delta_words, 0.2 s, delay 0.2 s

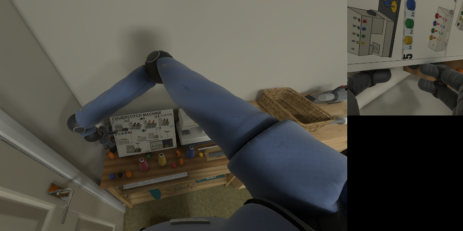R -431 740 533, -12 82 56, 16 58 -80, 48, tips 0 -36 158, 15 34 160, -15 35 160. Base. Camera 879, 0 71 70, 100 0 0

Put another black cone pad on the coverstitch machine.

R right 10 down 1 away 2 tipaway 0 open 1t500500500i500500500m500500500 B500500500
